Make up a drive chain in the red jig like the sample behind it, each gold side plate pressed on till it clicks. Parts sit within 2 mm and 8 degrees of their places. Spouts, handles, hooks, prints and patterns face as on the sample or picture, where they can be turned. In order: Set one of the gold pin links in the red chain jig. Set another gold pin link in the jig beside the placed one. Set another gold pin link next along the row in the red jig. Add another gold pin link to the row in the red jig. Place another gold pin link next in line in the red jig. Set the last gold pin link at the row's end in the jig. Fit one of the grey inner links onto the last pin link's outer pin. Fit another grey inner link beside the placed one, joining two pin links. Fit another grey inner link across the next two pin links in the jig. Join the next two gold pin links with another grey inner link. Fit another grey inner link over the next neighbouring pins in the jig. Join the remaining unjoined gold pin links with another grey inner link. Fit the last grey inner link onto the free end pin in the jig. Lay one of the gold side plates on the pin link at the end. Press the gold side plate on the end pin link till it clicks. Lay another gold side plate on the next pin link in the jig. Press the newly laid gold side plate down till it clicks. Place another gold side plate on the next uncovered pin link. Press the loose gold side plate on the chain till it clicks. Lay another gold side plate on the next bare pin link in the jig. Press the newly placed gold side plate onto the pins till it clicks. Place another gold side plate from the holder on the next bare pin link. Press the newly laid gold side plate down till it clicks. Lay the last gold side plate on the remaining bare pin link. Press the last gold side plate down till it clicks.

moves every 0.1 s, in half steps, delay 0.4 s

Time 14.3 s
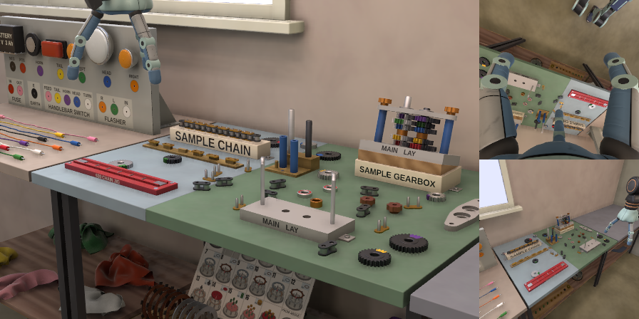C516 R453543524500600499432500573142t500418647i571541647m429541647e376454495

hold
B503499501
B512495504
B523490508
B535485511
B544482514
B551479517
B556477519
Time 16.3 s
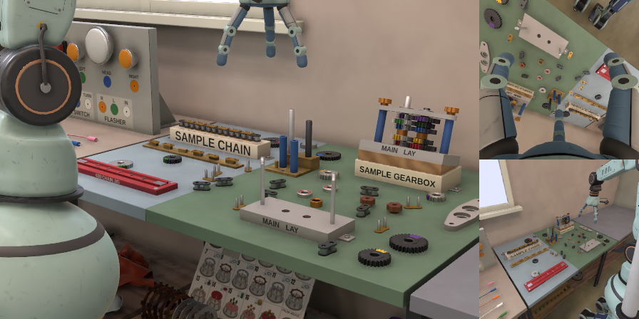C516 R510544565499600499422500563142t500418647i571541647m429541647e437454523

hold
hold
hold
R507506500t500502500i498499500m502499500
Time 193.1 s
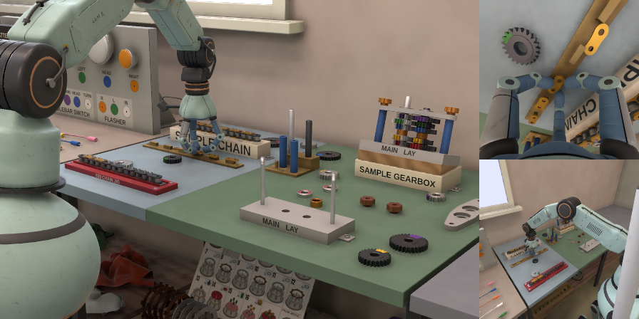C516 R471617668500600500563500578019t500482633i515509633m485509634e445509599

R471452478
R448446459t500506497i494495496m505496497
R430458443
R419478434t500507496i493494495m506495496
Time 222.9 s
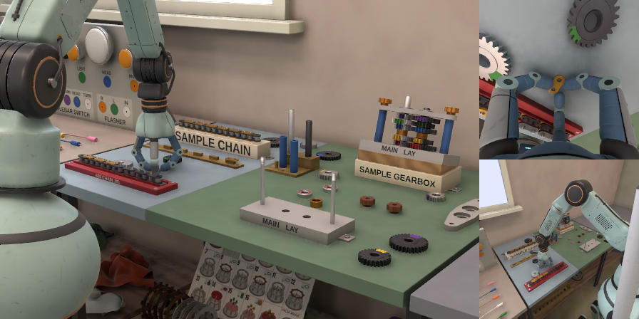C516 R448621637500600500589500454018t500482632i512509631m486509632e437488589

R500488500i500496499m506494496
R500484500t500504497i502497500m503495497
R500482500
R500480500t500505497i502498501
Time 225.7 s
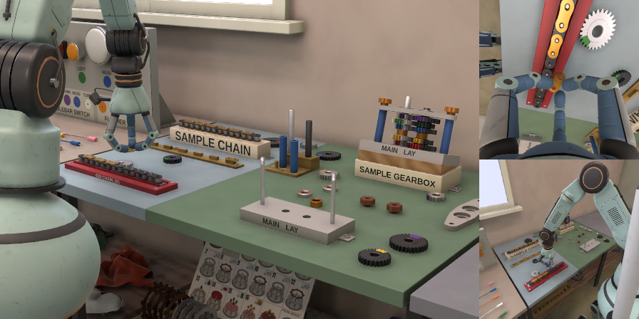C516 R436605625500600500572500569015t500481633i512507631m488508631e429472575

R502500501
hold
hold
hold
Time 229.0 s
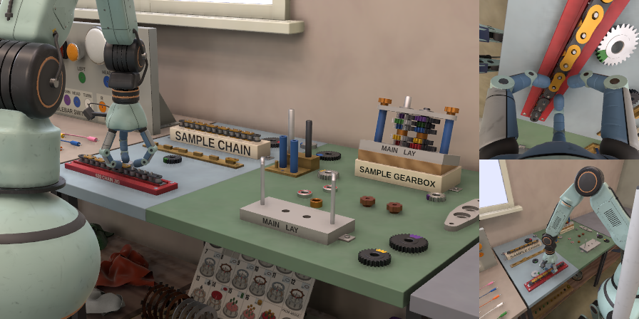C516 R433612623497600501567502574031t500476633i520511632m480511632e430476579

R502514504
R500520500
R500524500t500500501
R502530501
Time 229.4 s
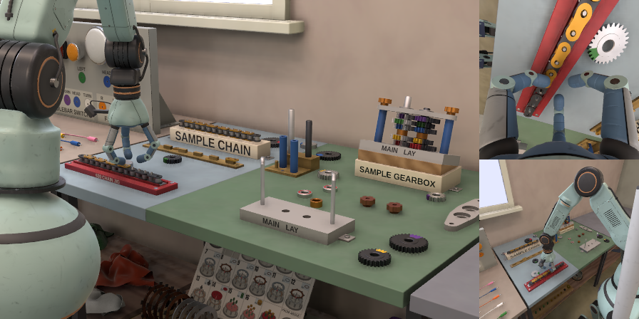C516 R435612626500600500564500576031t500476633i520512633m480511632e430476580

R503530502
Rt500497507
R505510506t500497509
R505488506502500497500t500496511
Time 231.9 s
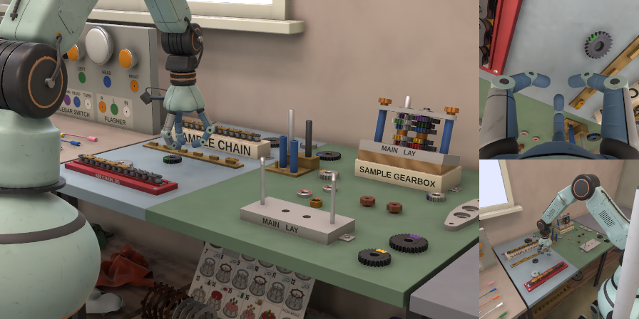C516 R467606640500600500560500580031t500476633i520512633m480511632e442483582

R545518516
R521514508
R508506503
hold
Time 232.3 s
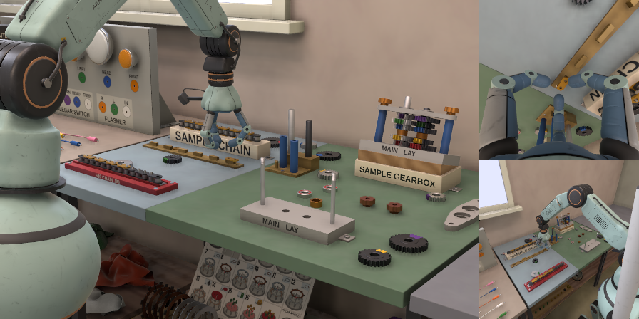C516 R488609649500600500557500582031t500476633i520512633m480511632e452494587

hold
hold
R499514502500498500500
R499526502
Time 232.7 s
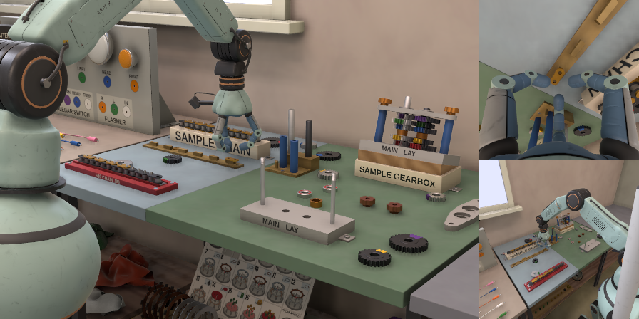C516 R492611650500600500557500582031t500476633i520512633m480511632e455500589

R500530500
R500526500
R498516499
hold
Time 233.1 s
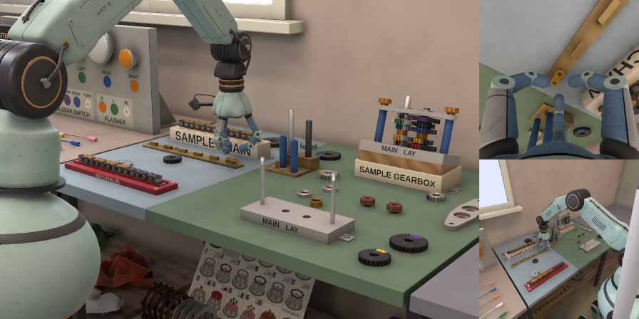C516 R492613650500600500556500583031t500476633i520512633m480511632e455500589

R500500500
hold
Rt500505500i495497500m504498500
hold
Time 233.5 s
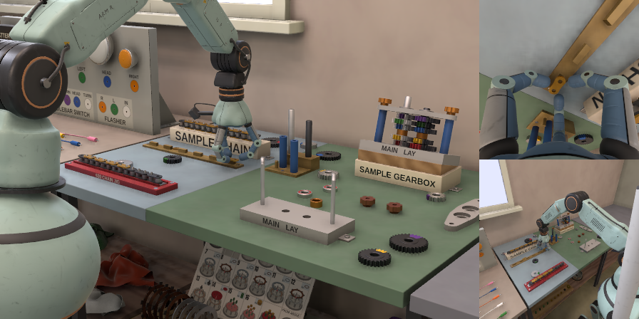C516 R492617650500600500556500583031t500476633i520512633m480511632e456503590

Rm504498500
Rt500504500i495497500m504498500
Ri495497500m504498500
Rt500501500i495497500m504498500
Rt500501499i498498498m503498498
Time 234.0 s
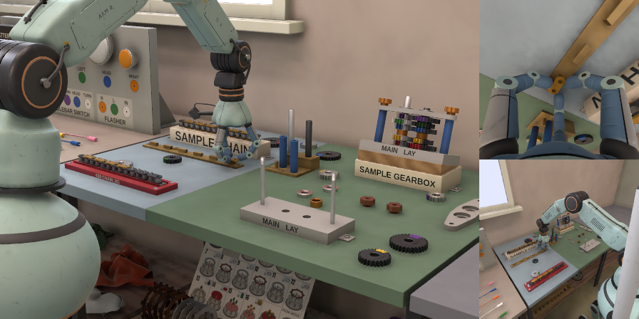C516 R492617650500600500556500583023t500480633i516510633m483510633e456503590

Rt500503497i497497496m504497496
R500500500
R498488499t500505498i496497497m505497497
R495474496t500505498
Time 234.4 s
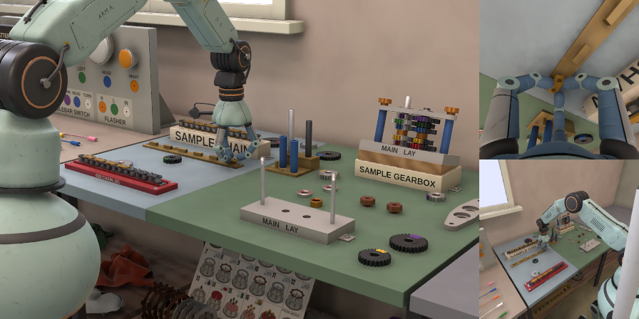C516 R492617650500600500556500583018t500482633i513508634m485509633e456503590

R478458486t500506497i496496498m504497498
R458450473499502502500
R437456460
R423472452500504500500
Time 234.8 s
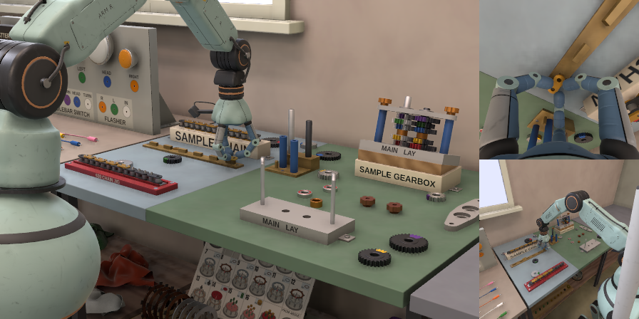C516 R492615650500600500556500583016t500482633i512508632m487508632e456502590

R416486449500506500500
R416492449
R415494446499504502500
R415496446499506502500
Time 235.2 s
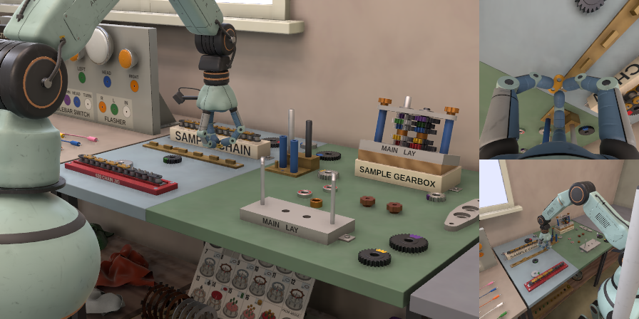C516 R481606643500600500557500582016t500482633i512508632m487508632e451491585

R415496446i497495498m503496498
R417496448499504502500
R422500451499504502500
R428506456499504502500t500507495i496495497
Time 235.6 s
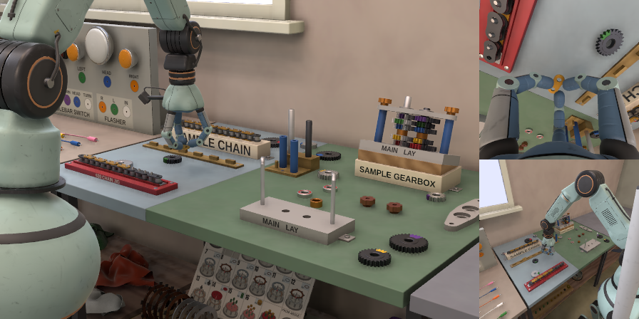C516 R463605632501600501560499580016t500482633i512508632m487508632e442479578

R450510470t500508495i496494497m504495497
R474512485
R490510493t500508494i495493496m505494496
R498506499
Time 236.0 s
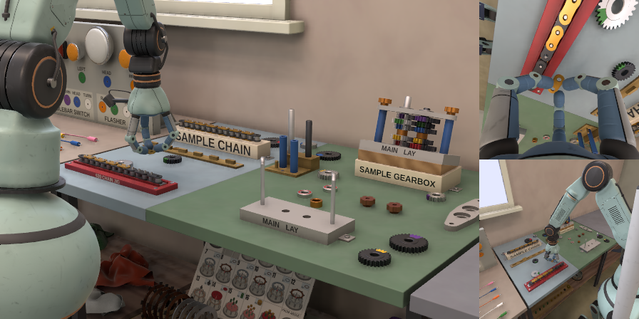C516 R445604620500600501562499578016t500482633i512508632m487507632e434471572

hold
hold
R500500500
hold
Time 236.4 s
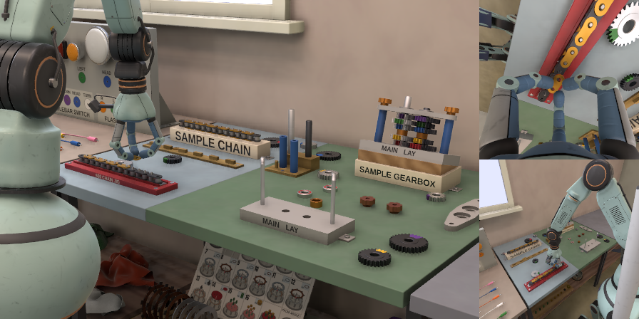C516 R440606617500600500563500578015t500482634i512507632m487507632e431470572

hold
R502510501495500504500
R503518502491500508500
R503524502490500510500t500509493i496494497m504495497
R504526501490500510500
R503522500492500507500
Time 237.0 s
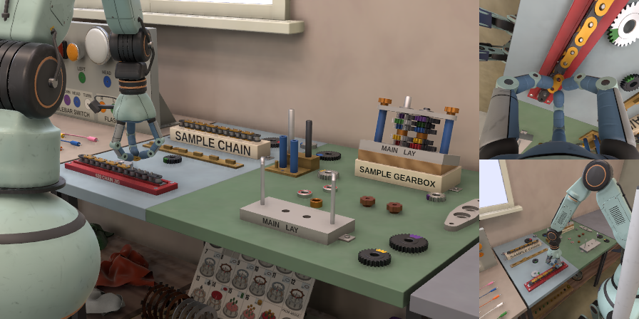C516 R440607617500600500563500578015t500481634i512507632m487507632e431470572

R500514500498500503500
R500508500
hold
R500502500
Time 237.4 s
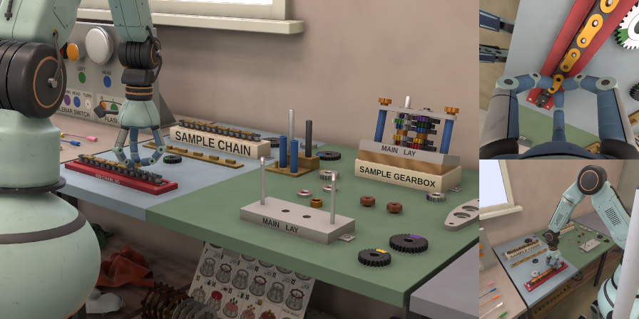C516 R440611617493599493563510577015t500481633i512507632m487507632e434475578

hold
hold
Rt500505497i498497499m502497499
Rt500499500i499500500m501500500
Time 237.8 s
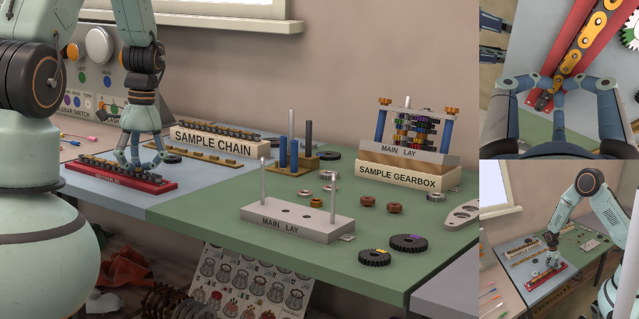C516 R440613617492599492562512577016t500481633i512507632m487507632e435477579

Rt500498500i502501500m498501500
Rt500496500i504502500m496502500
Rt500493500i509505500m492505500
Rt500495500
Rt500499500i507504501
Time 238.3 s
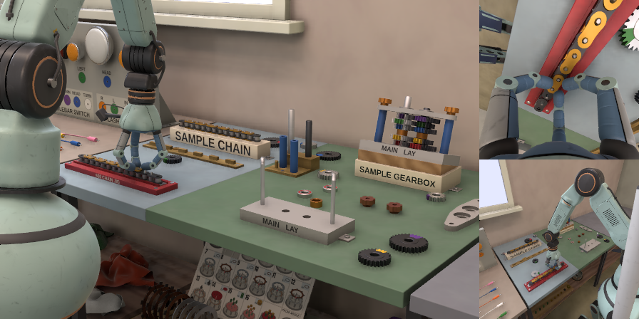C516 R440613617492599492562512577016t500481633i512507633m487507632e435477579

Rt500502500i502501500
R500496500
R502488501501500498500
R505486506505500494500
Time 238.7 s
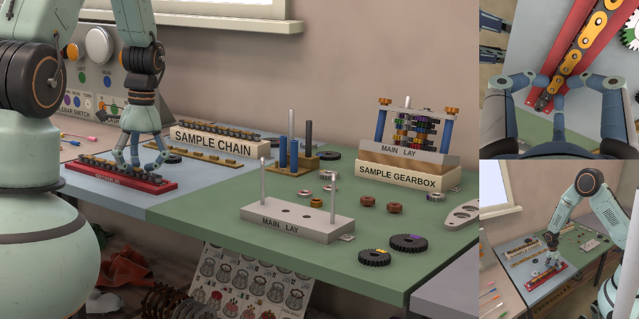C516 R440613617492599492562512577031t500474633i519511632m480511632e435477579

R509492514512500487500
R509500514512500487500
R506506509508500493500
R504512505504500498500
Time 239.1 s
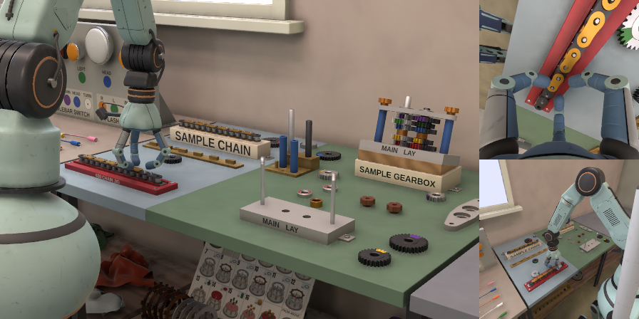C516 R441612617493599493563510577032t500477633i521512632m479512632e435476578

R502520501
R500524500
R502530501
R503530502501500498500t500497505
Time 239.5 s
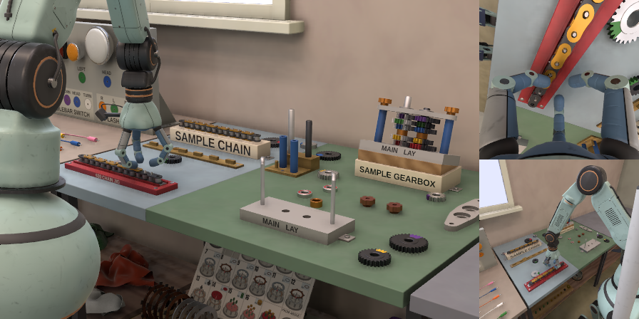C516 R442612620500600500563500578032t500477633i521512632m479512632e434475577

hold
R504510505t500495509
R504488505t500495510
R502480504t500494510
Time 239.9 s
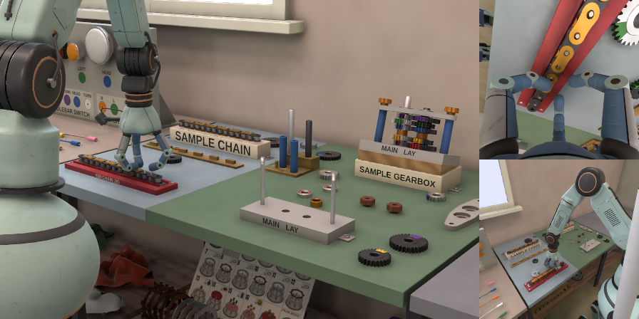C516 R442614619499600499563501578030t500479626i521512632m479512632e434476579

Rt500495507
Rt500498503
R501500498t500501500
Rt500501498
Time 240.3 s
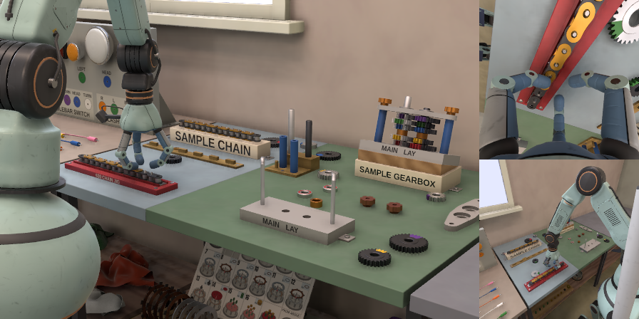C516 R443612620500600500563501578032t500476633i521512632m479512632e434476578

R500496500
R500488500t500501497
R500482503
R503478510
R507478530
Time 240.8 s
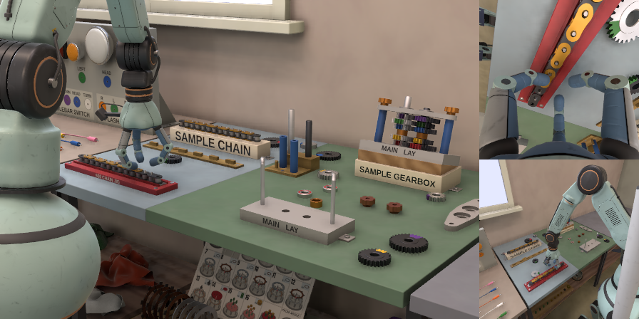C516 R443612620500600500563500578033t500475636i521512632m479512632e434474577

R514482558500498500500
R518490579500496500500
R523498590500494500500
R524502595500494500500
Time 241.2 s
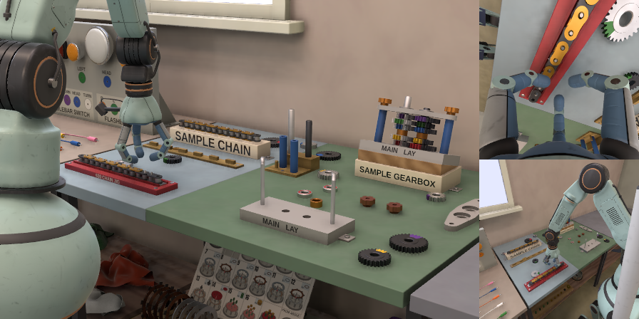C516 R443608621500600500563500578032t500476633i521512632m479512632e433473575

R524504598500494500500
R524504598500494500500
R522504597503496500500
R522506597503496500500
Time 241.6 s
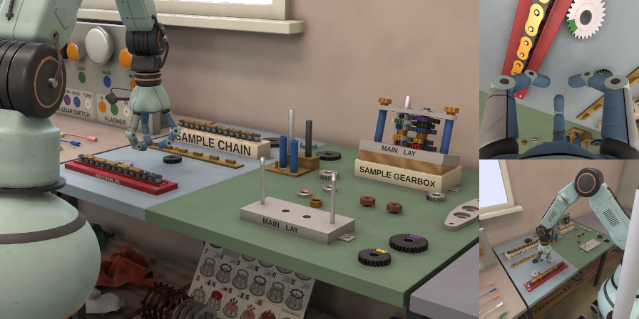C516 R447605636500600500561500579032t500476633i521512632m479512632e434478581

R524506595503494500500
R523514592501494498500
R522522584501496498500
R515528564
